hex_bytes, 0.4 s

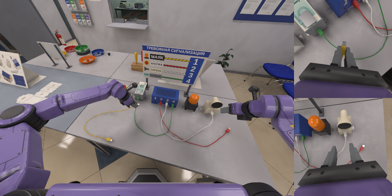R 435 444 295, 7 87 49, 99 0 -15, 40. L -81 533 406, 39 90 19, 44 0 -90, 15. Base. Head 0 49. Camera 1458, 0 75 66, 100 0 0

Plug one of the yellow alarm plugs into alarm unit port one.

80080080080080080093EA62A1B96EA7A80730EFFF800800800800800
